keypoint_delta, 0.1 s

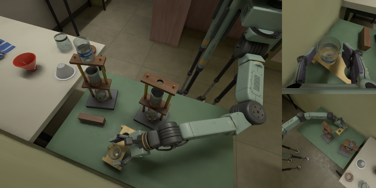R -82 603 110, -79 60 -11, -15 -1 99, 76. Base. Camera 1476, 3 84 54, 100 -4 0

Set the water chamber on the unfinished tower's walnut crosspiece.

R500500500496499532505500468 B500500500
